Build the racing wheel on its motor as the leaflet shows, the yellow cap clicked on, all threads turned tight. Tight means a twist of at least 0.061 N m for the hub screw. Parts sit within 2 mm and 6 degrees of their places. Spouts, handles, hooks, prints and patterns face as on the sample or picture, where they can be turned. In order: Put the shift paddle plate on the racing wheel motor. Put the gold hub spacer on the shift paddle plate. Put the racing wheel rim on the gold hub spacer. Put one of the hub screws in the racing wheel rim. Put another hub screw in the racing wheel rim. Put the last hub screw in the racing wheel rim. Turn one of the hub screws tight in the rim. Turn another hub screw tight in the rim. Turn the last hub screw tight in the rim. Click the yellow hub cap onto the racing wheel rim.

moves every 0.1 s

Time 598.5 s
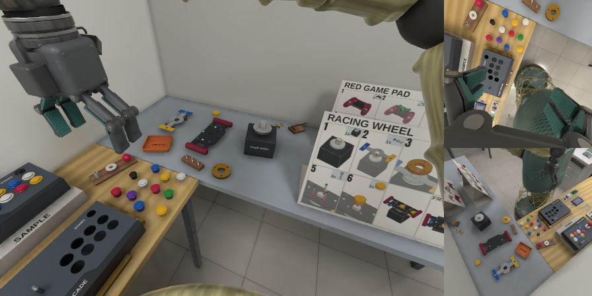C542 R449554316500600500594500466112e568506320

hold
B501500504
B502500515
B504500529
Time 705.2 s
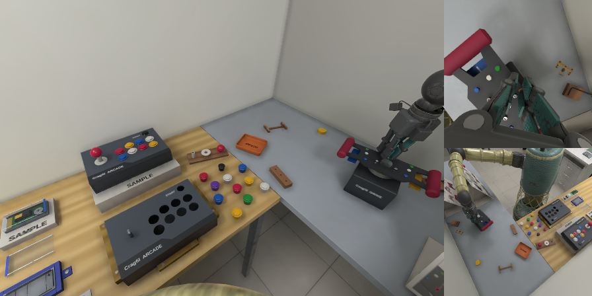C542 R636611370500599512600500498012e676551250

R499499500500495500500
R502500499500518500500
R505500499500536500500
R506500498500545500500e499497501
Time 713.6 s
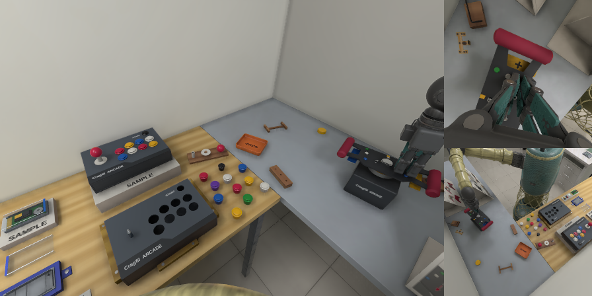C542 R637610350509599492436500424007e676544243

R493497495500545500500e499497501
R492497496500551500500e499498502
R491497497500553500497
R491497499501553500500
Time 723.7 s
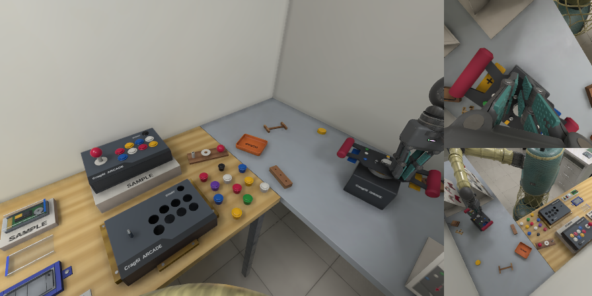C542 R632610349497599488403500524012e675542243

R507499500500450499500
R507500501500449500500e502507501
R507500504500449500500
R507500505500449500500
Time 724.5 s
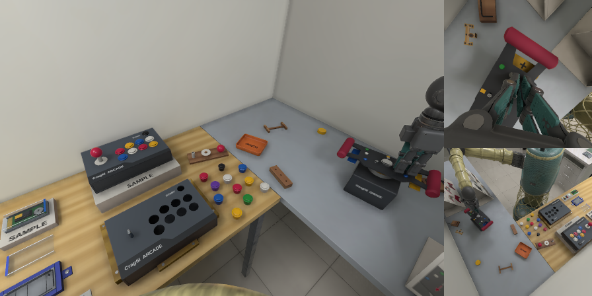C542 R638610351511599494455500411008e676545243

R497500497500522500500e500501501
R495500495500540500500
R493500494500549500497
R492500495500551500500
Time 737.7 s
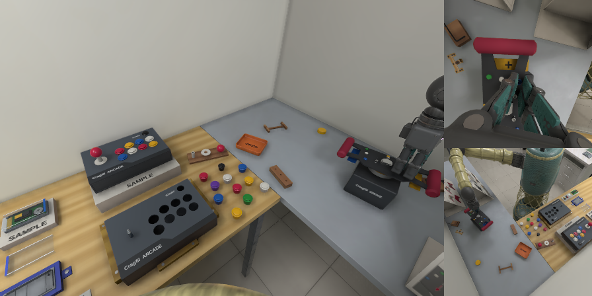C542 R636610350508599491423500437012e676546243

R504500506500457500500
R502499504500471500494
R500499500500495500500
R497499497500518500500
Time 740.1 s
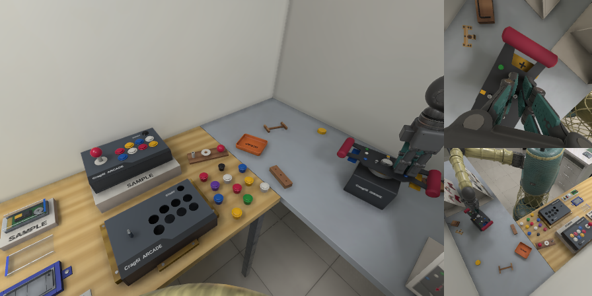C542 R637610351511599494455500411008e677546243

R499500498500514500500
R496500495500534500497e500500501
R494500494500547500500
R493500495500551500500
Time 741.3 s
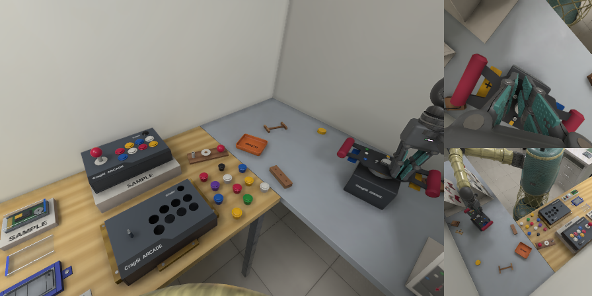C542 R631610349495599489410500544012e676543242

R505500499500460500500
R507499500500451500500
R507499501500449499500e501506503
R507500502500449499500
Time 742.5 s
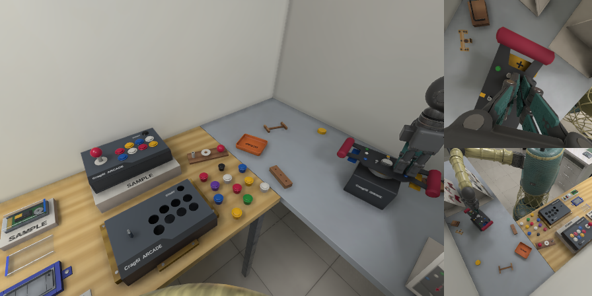C542 R637610350509599492437500422007e676547243

R493499495500550500497
R492499496500551500500
R492499497500551500500e500498498
R491499499500551501500e500499498
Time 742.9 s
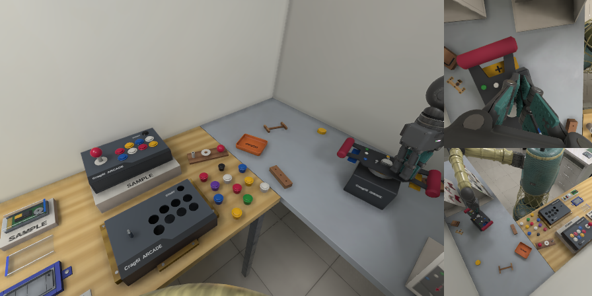C542 R634610349502599488401500488007e676545243

R492499500500548501500e500498497
R493499501500543500500e500497497
R495499501500528500506
R499499499500505500500
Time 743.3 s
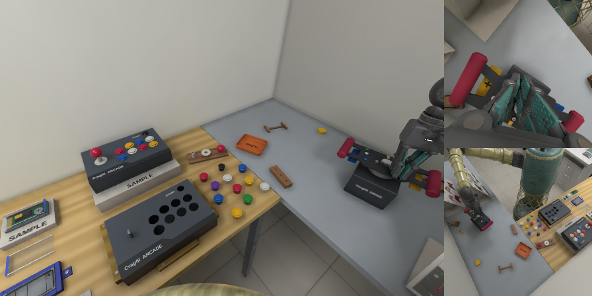C542 R631610349494599489412500547010e676543243

R502499498500482500500
R505500499500463500500
R507500500500452500500
R507500501500449499500
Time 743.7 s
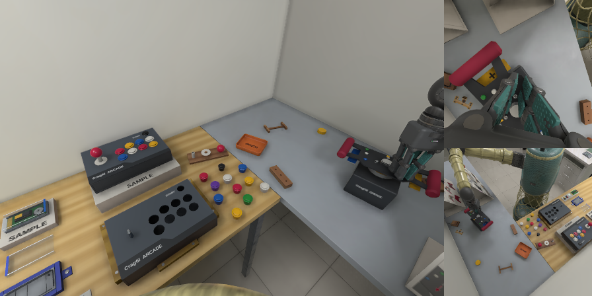C542 R633610349499599488400500501013e676544243

R507499502500449499500e502506500
R507499503500450500500
R507500505500450500500
R505500505500454500500
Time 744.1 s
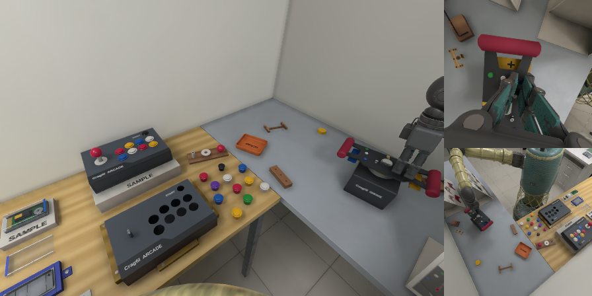C542 R637610350508599491428500431013e676546243

R502500505500460499500
R501499504500475499500
R500499502500490500500
hold
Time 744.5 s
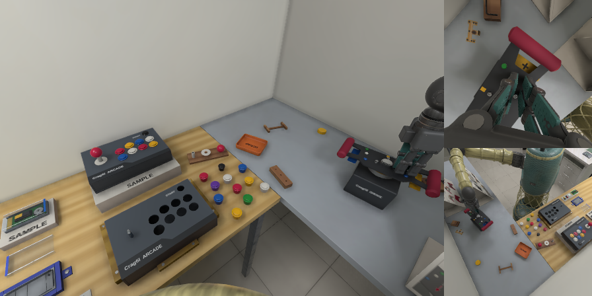C542 R638610352511599495461500408013e677547243

hold
R498500499500508500494
R498500497500518500500e500502501
R496499495500532500500
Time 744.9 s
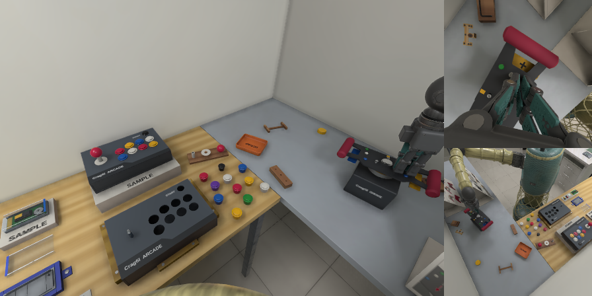C542 R637610351510599494449500414007e677547243

R495499494500545500497
R493499495500550500500
R492499496500550500500
R492499497500550500500e500499499
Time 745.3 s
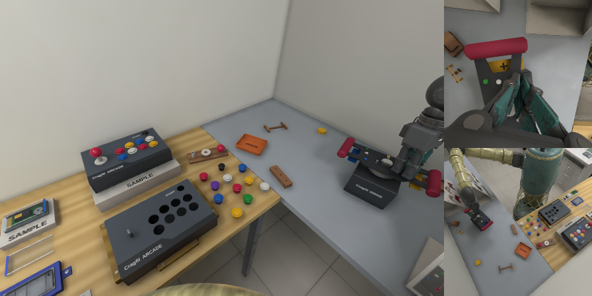C542 R635610349504599488405500469006e676544244

R491499498500551501500
R492499499500548501500
R493499500500543500500
R495499500500529500506
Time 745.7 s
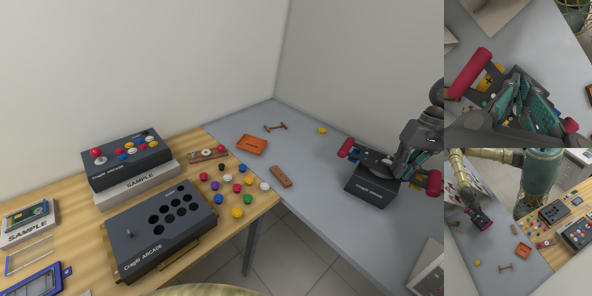C542 R631610349495599489408500539006e676543243

R498499499500506500500
R502499498500482500500
R505500499500463500500e501506504
R507500500500453499500e502507503
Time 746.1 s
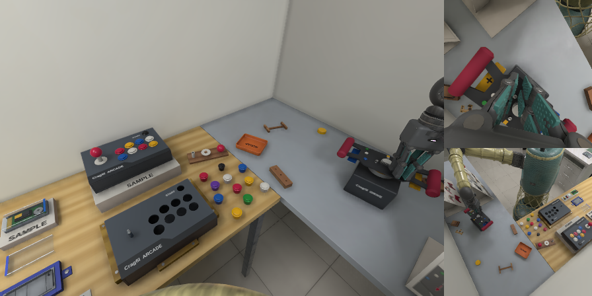C542 R632610349497599488402500520012e676544243

R508500501500449499500
R507500502500449500500
R506500503500449500500
R506499505500450499500
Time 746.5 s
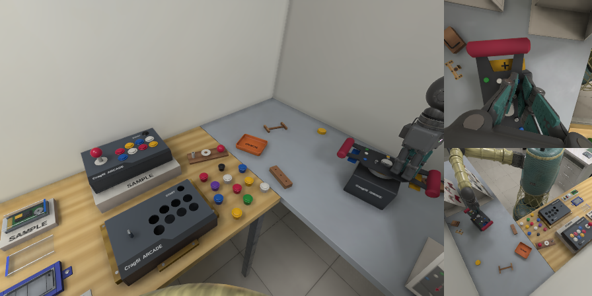C542 R636611349506599490416500446012e676546243

R505499506500453499500e501505500
R503500506500460500494e502507499
R501500502500480500500
R499499499500505500500
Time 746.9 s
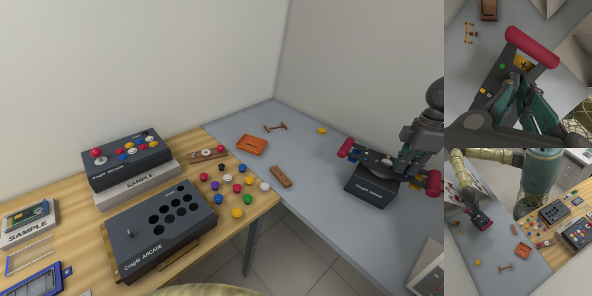C542 R637610351511599495456500410007e677548243

R497499496500527500500
R495499494500543500497
R493499494500550500500
R492499495500551500500e499497500
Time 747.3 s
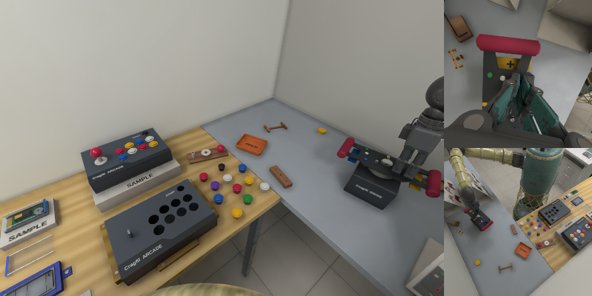C542 R636610349506599490415500447007e676546243

R492499496500551500500e500499499
R491499498500551501500
R491499500500550501500
R492499501500545500500
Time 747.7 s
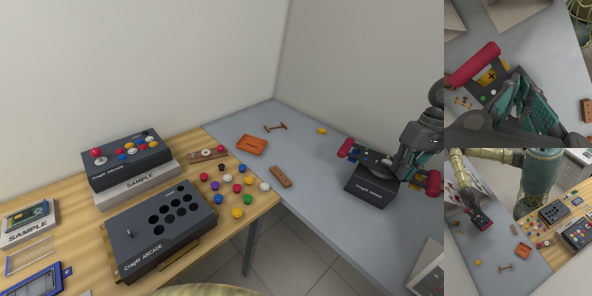C542 R632610349497599489402500522006e676544243

R494499501500533500506
R498499500500510500500
R502499499500487500500
R505500499500466500500e501506503
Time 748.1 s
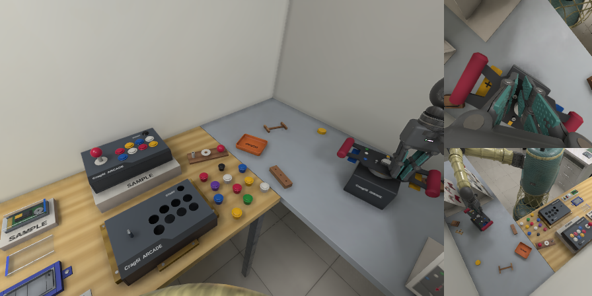C542 R631610349495599489408500539013e676543243

R507500499500454500500e501507503
R507500500500450500500e501505502
R507499501500449499500e501504502
R507499503500449499500
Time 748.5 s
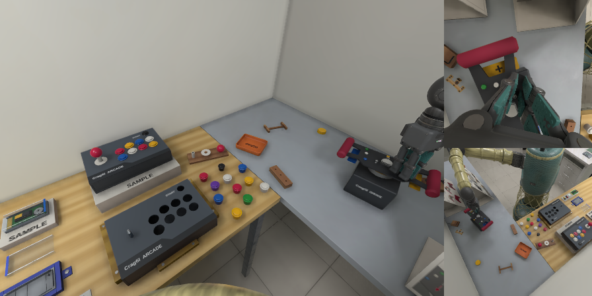C542 R635610349504599489406500467012e676546243

R506500505500449499500
R505500506500453500500
R504499506500458500494
R502499503500476499500
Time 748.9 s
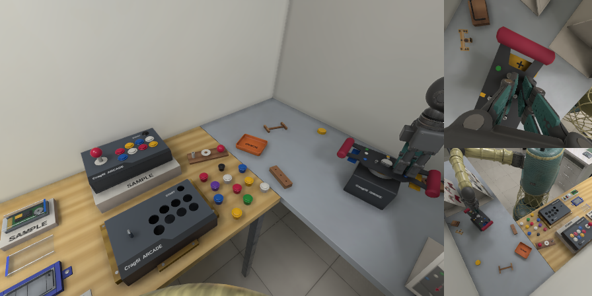C542 R637610351510599494451500413012e677547243

R499500500500500499500
R497500497500522500500e499501503
R495500495500540501500
R493500494500549501497
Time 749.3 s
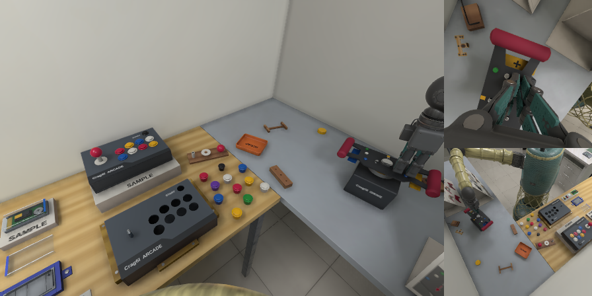C542 R637610350508599492429500429007e677547243

R492500495500551500500
R492500496500551500500e499497500
R491499498500552500500e500499499
R491500499500551501500
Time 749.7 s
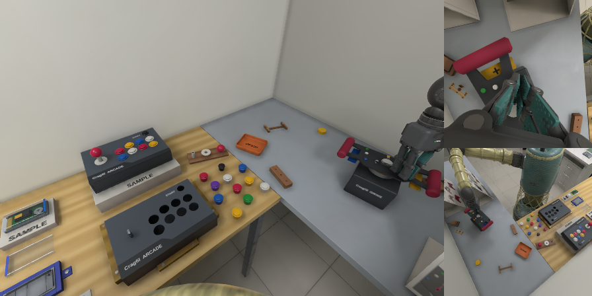C542 R633610349501599488400500499007e676545243

R492500501500546501500
R494499501499537500506
R497499500499515500500
R501500499500491500500
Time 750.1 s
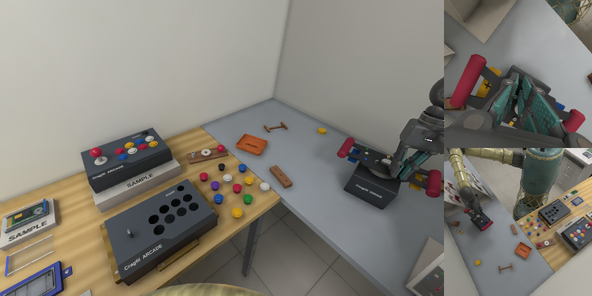C542 R631610349495599489412500547013e676543242

R504500499500470500500
R507500499500456500500e501506503
R507499500500450500500e502508502
R508499501500449500500
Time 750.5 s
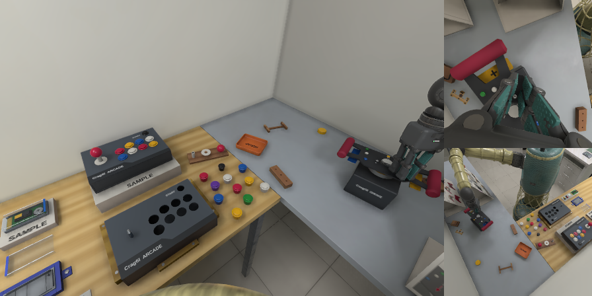C542 R634610348501599488401500490013e676546243

R507500503500449499500
R506500505500449499500
R505499506500452500500
R504499506500457500500
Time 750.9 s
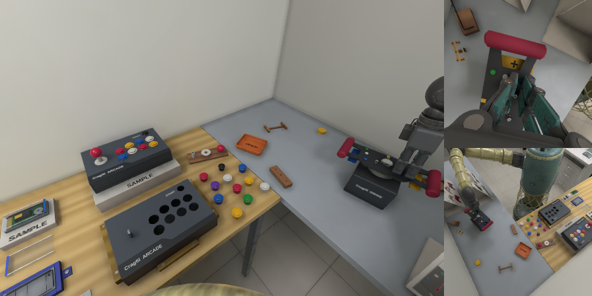C542 R637610350509599492435500424013e677547243

R502500504500472500494
R500500500500495500500
R497499497500518500500e501502499
R495499495500537500497
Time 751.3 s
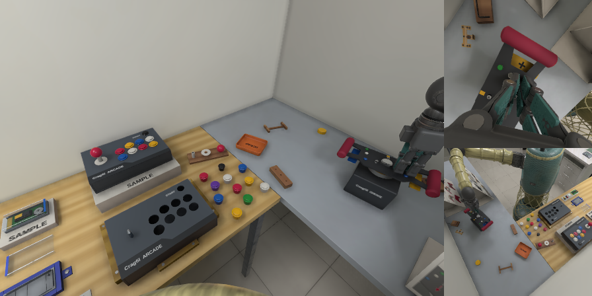C542 R637610351510599493445500416007e677547243

R494499494500548500500
R492499495500551500500
R492499496500551500500
R491499497500551500500e500499499
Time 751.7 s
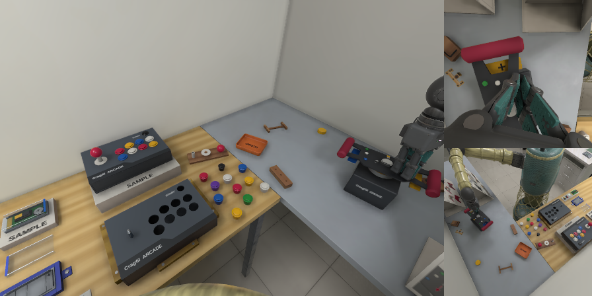C542 R634610349503599488403500476007e676545243

R491499499500551501500
R492499501500547501500
R493499501500541500500
R496499501500526500500
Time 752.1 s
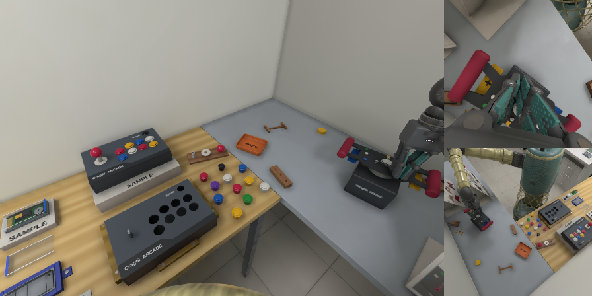C542 R631610349495599489410500544006e676544243

R498499500500510500500
hold
hold
R500499500500500500510
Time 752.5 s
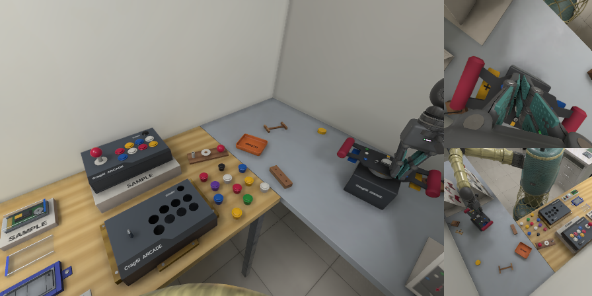C542 R631610349494599490415500552006e676544242

hold
hold
hold
R499497500
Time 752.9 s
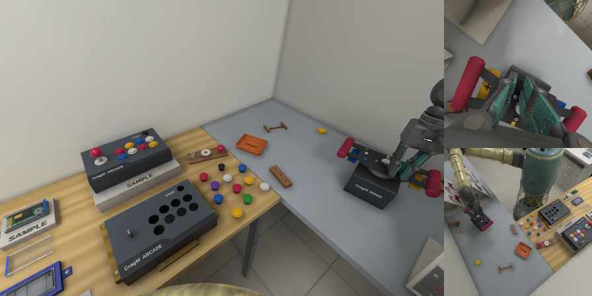C542 R631610349494599490415500552016e676544242

R498489500500501500500
R497485502500504500500
R494490506500508500500
R491497508500511500500
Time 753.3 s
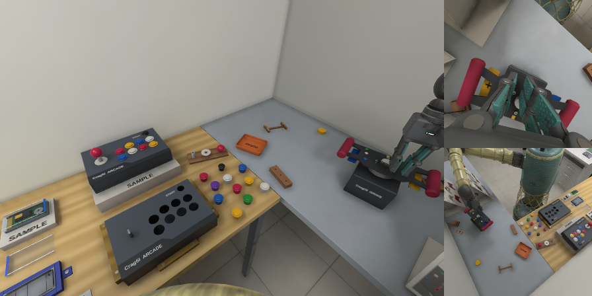C542 R630606350493599490418500557016e675542243

R491499509500513500500
R491499509500513500500e498499507
R491499508500513500500
R491500508500513500500
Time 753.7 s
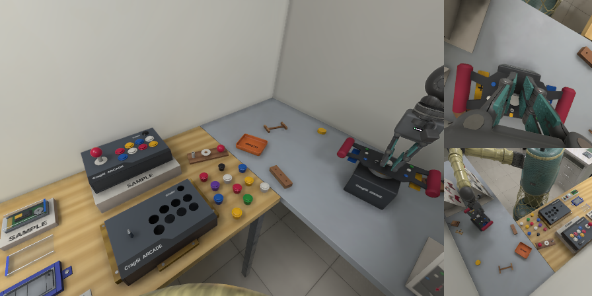C542 R626606354491599491431500572016e674540247

R491500509500513500500
R490499509500514500500
R490499509500513500500
R491500508500512500500
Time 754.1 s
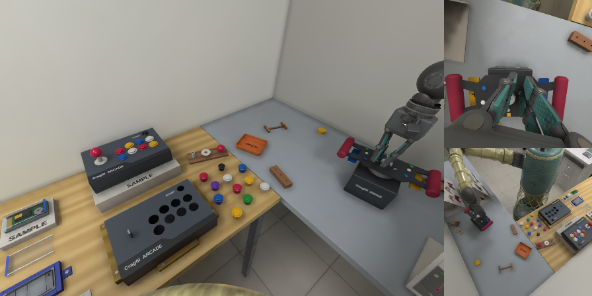C542 R622606358489599493447500585016e672538250

R494503506500509500500
R496506504501506500500
R498509502
R499510500
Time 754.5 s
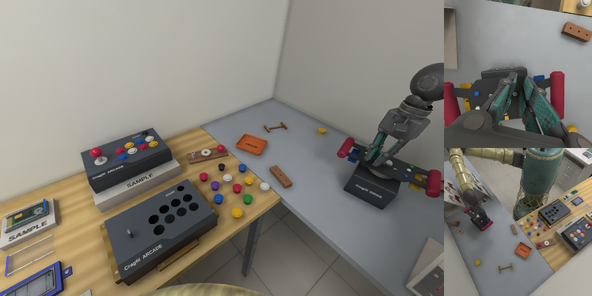C542 R620608360489599495456500590016e671538252

R499508499
R499505500
R499502500
hold
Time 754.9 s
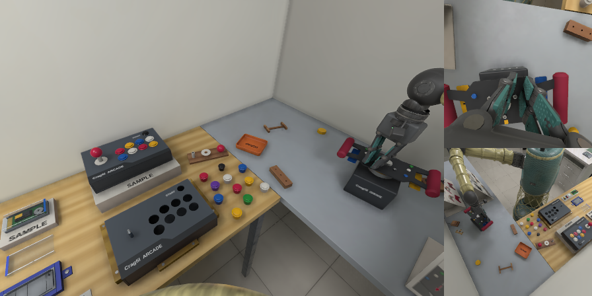C542 R620610360489599495456500590017e672539252

hold
R499499501500508500490
R498497503500518500500
R498497506500532500500e499496498
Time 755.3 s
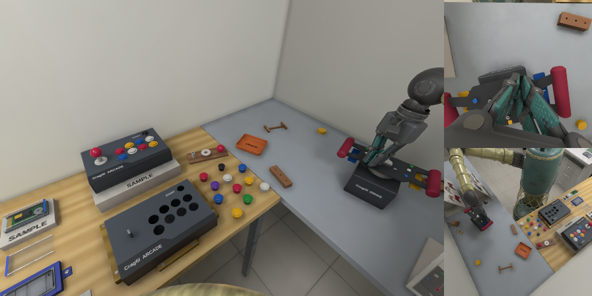C542 R620610361489599497475500597008e671537252

R498498508500544500500e499494497
R500497508500550501500e497490497
R501497509500551501497e497488495
R502497508500548500500e496488497
